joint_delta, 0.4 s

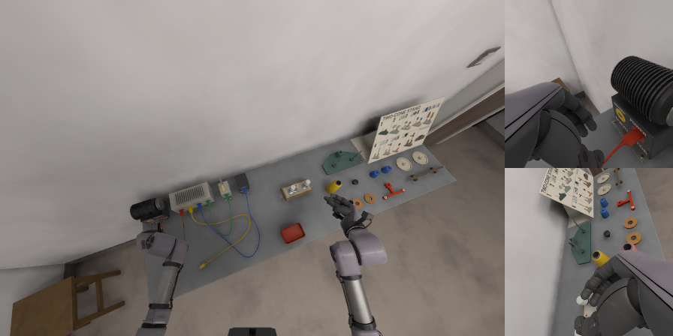R joints -30 15 133 0 -55 120, 392 -307 286, 73 53 -43, 28 -80 -53, 22, tips 15 28 124, 22 66 125, 5 65 125, -11 40 66, -27 38 59. L joints -26 11 101 -34 -73 124, 279 448 108, 33 9 -94, 22 -97 -1, 26, tips 15 -26 124, 22 -67 125, 5 -67 125, -11 -40 66, -27 -37 59. Torso joints 628. Base. Head 0 65. Camera 221 0 938, 42 0 -91, 0 -100 0

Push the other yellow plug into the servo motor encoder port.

R499500500500500500499t500499500i500500500m500500500r500500500l500500499 L499501500500500500500t500500499i500500501m500500500r500500500l500500500 B487502464 E500500
